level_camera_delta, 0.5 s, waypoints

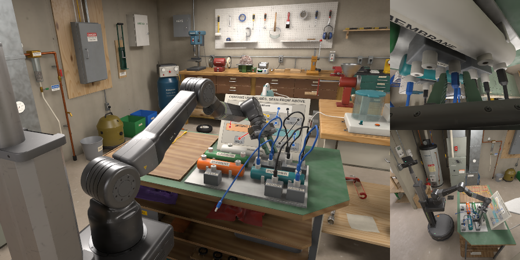R 313 471 1041, 27 70 -66, 92 1 39, 27. Base. Camera 1445, -1 33 94, 100 2 0

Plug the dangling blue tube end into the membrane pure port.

R498491505504500501500 B500500500
